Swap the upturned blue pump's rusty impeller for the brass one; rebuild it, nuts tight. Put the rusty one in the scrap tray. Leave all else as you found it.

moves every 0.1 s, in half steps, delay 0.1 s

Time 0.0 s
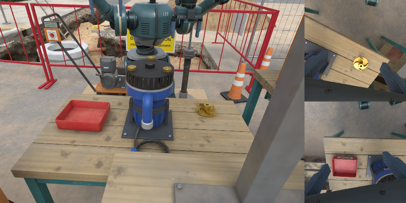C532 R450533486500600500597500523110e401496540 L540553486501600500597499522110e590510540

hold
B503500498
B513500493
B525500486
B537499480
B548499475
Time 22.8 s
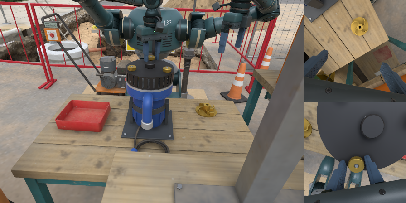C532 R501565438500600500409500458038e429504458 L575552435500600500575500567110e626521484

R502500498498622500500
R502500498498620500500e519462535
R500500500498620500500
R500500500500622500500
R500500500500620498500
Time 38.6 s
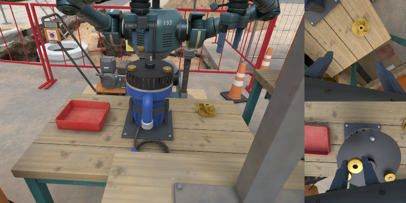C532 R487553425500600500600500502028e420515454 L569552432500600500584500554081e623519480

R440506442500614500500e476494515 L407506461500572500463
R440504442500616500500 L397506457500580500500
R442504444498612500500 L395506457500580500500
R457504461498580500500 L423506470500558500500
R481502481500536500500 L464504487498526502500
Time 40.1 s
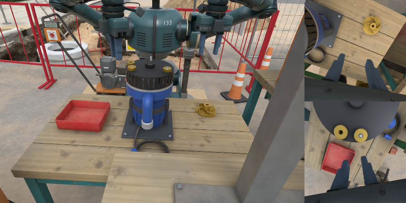C532 R471554410500600500555500416034e415514457 L558553428500600500597500525044e616517471

L589496537500434498500
L577498532502442498500
R500502500 L555500522502458500500
L534500513500474500500
L514498506
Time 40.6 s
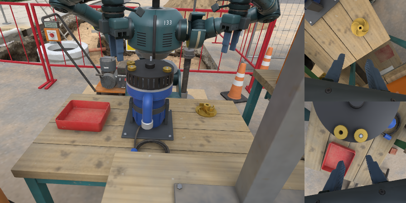C532 R471554411500600500555500416044e415514457 L576553435500600500575500566044e627523484

L504498502
hold
hold
R508500508500488502500
R517500521500474502500
R533500539500454500500
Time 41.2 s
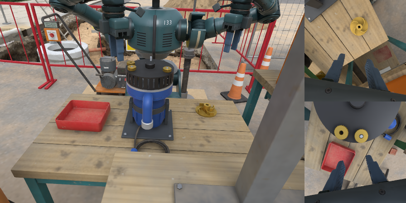C532 R472554412500600500560500420044e415514457 L576553435500600500575500566044e627523484

R543502551500438500500
R539514547500442500500
R529526535502456500500
R515538518502476500500
R506542506
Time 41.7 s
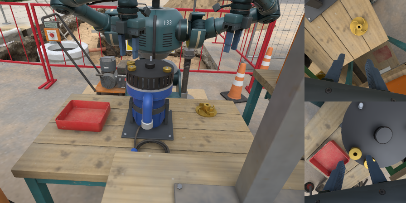C532 R481558422499600500589501454044e416517455 L576553435500600500575500566044e627523484

R500532500
R498518500e496502502
R498510500
R500504500500500498460
R500504500500500498460
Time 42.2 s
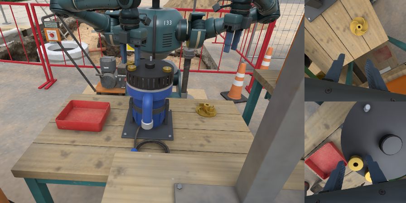C532 R481564423499600500589501455044e415518455 L576553435500600500575500566044e627523484

R500504500500500500460
hold
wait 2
R500500500
R500496500
R500490500
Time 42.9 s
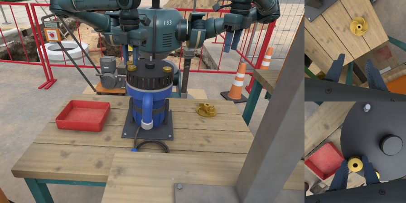C532 R481564423500600500589500455029e415519455 L576553435500600500575500566044e627523484

R500476500
R500464500
R502462500
R500468500
R500482498
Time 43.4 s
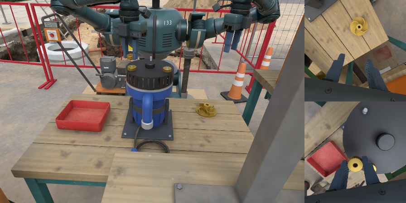C532 R481557423500600500589500455029e416516456 L576553435500600500575500566044e627523484

R500494500
hold
hold
R498486496500516500500 L486500494500508500500
R490474490500534500500 L470500487500520500500
R467480467500556500500 L445502478500542500500e467472463
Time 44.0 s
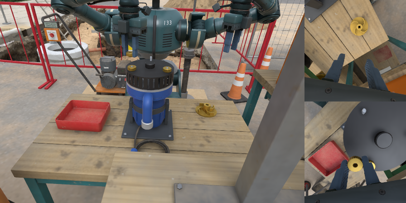C532 R481553422500600500586500448029e417514457 L574553434500600500578500563044e625522482

R444494444498572500500 L421502468500560500500
R438506436498572500500e486498508 L403504459500570500500
R444512442500564500500e490500506 L393504457500578500500
R459520459500552500500 L391504457500580500500
R473534473498546500500 L391502457500580502500
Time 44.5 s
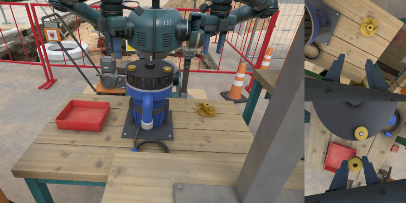C532 R468554409500600501541500409029e413514458 L551553425501600501600499507044e608514464

R479566477498558502500 L393502457500580502500e412492435
R477592477500574502500 L393504457498580502500e408496441
R477600477500572500500 L399504459498576502500e409502449
R482594483498558500500 L411502463498566500500
R490572492498536500500 L435502474498550500500
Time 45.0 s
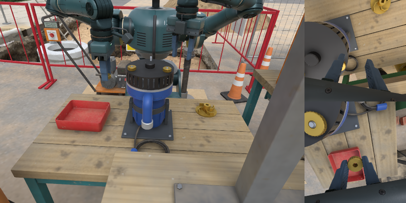C532 R462574402500600500485500401029e410522456 L522554414500600501580500440044e583514449

R496556496498516500500 L460502485498530502500
R498566498500508500500 L484500492500514502500
R500590500
R498610500
R498620500e502546484
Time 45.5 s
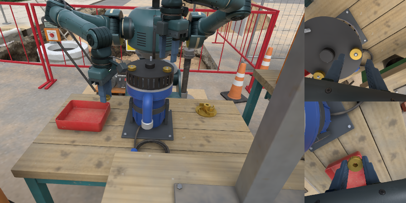C532 R461596401500600500471500404029e408531453 L515554411500600501566501425044e578515447

R500624500
R502618500
R500598502
R500574502
R500544500
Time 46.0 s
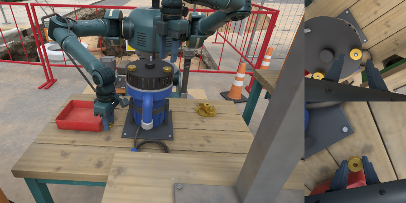C532 R460626401500600500471500404029e411544449 L515554411500600501566501425044e578515447

R500526500
R500512500
hold
hold
hold
hold
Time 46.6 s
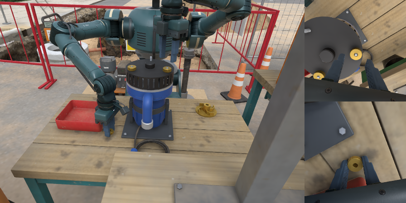C532 R460630401500600500471500404029e411546449 L515554411500600501566500425044e578515447

R500504500500500500515 L500512498
L500526498498500500500
L500540498
L500542498
L500534498
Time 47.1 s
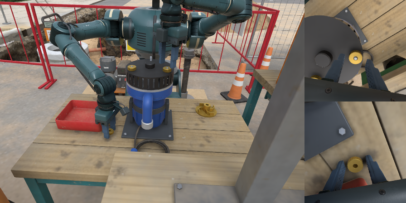C532 R460631401500600500471500404044e411546448 L515560410500600500566500425044e580518447

R500498500 L500522500500500500460
R500488500 L500512500500500500460
R500478500 L500506500500500500460
R500462500 L500502500500500500466
R500450500
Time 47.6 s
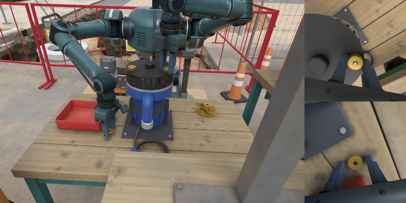C532 R460626401500600500471500404044e410544449 L515565410500600500566500425029e581520446

R500454498
R500470500e500478504 L500502500500492500500
R500488500 L500502500502452500500e498486506
R500496500 L500502500502406500500
L500502502502384500500
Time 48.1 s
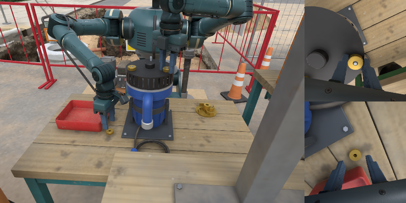C532 R460619401500600500471500404044e410539450 L515565410500600500588500452029e580518447

L500502502502380500500e494476512
L498502502502380500500
R500500500 L498502502502380500500
L498502502502382500500e492476512
L498502502502382502500
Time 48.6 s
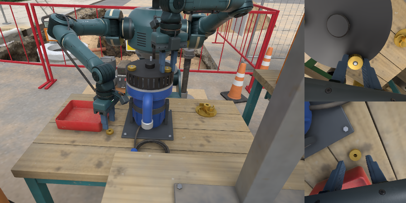C532 R461619401500600500471500404044e410539450 L515565410501600500587500548029e579513449

L496502502502380502500
L496502500502380500500e486474516
L496502500500380500500
L496502500500382500500
L496502500500380500500e481472517
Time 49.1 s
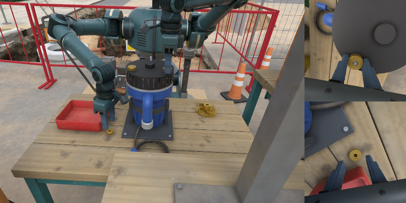C532 R461619401500600500471500404044e410539450 L515565410500600500484500599029e576505454

L496502500500382500500
L496502498500380500500e477472521
L496502498500382500500
L496502498500380502500e486484512
L496502498500382502500e498498502
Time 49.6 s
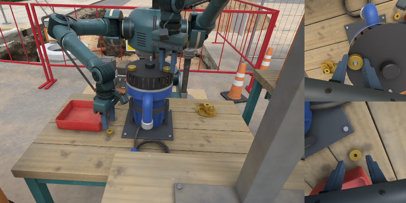C532 R460619401500600500471500404044e410539450 L515565411501600500408501540029e571499458

L496500498500380502500e500502498
L498500496500378502500e498498500
L498500496500380502500e498498500
L498500498500380502500e502504496
L498502498500380502500e502504498
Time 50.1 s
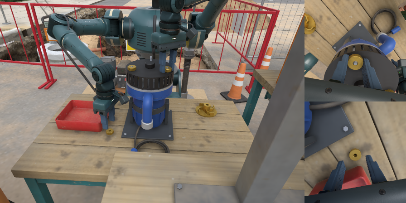C532 R460619401500600500471500404044e410539450 L515564411501600500424501435029e570498459

L500502498500380502500e498498502
L500502498500380500500
L500502498500390500500
L500502498500432500500
L500502500500474500500
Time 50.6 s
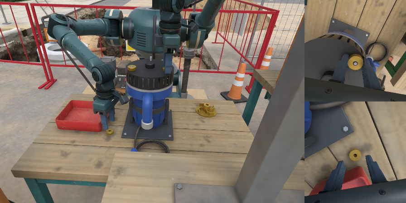C532 R460619401500600500471500404044e410539450 L515564410500600500518500402029e568496461

hold
hold
L500502500500550500510
L500502500500600500509
L500502500500620500500
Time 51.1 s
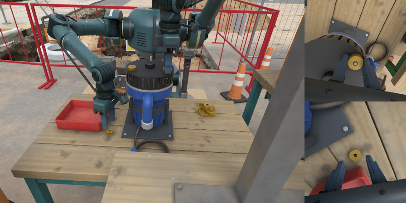C532 R460619401500600500471500404044e410539450 L515565410500600500499500400034e568496461

L500500500500622500500
L500498500498620500500
L500500500498618500500
L500500500500618500500e514522484
L500500500500620500500
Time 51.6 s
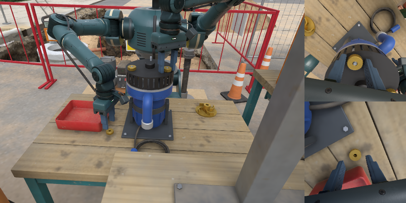C532 R460619401500600500471500404044e410539450 L515565410500600500410500457038e575504455

L500500498500620500500
L500500500500618500500
L500500500500618500500
L500500500498620500500e508522488
L500500500498620500500
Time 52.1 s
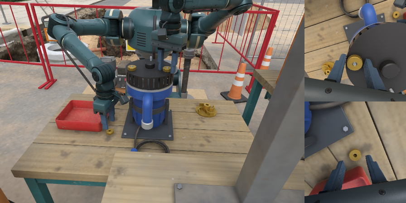C532 R460619401500600500471500404044e410539450 L515565410501600500422500562038e578511450

L500500500500618500500
L500502500500620500500
L500500500500620500500e504520490
L500500500500618500500
L500500500500618500500
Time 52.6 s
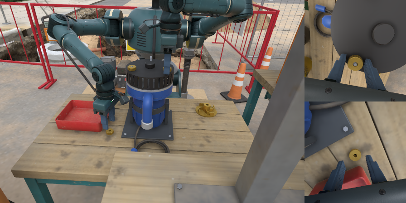C532 R460619401500600500471500404044e410539450 L515564410500600500521500598038e580517447

L500502500500620500500e502518492
L500500500500620500500
L500500500500620500500
L500500500498618500500
L500500500500620500500
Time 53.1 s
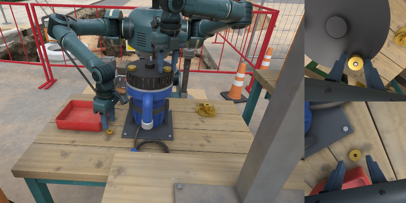C532 R460619401500600500471500404044e410539450 L515565410500600500599500513038e581524444

L500500500500620500500e500510496
L498502500500618500500
L500500500498602500462
L500500500500520500500
L500500500500432500500
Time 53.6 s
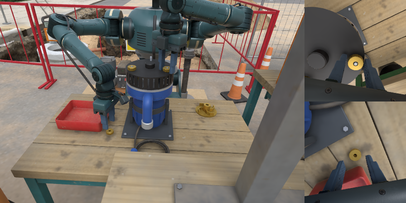C532 R460619401500600500471500404044e410539450 L515565410500600500578500437030e580527443

L500500500500388500500
L500500500502380500500e500480508
L498500502502378500500
L498500502500378500500
L498500502500380500500
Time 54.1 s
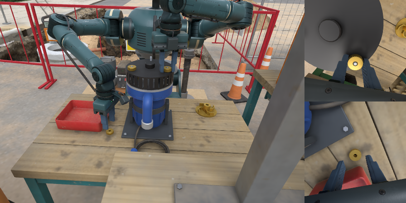C532 R461619401500600500471500404044e410539450 L515565410500600500596500530029e581523444

L498500500502382500500e498478510
L498500500502382500500
L496500500500378500500
L496500500500378500500
L496500500502378500500e494474512
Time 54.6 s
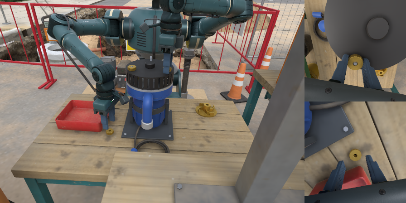C532 R461619401500600500471500404044e410539450 L515565410500600500515500599029e580518447

L496500500502382500500
L496498500500380500500
L496498498500378502500
L496498498500380502500
L496498498500378502500e488472516
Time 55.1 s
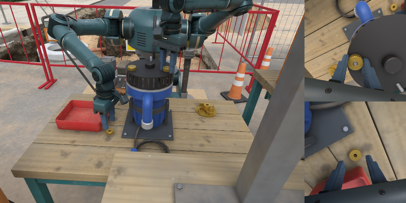C532 R460619401500600500471500404044e410539450 L515565411501600500412501547029e578511450

L496498498500380502500
L496500498500378502500
L498500498500380500500e483472518
L498500498500382500500
L498500498500388500500
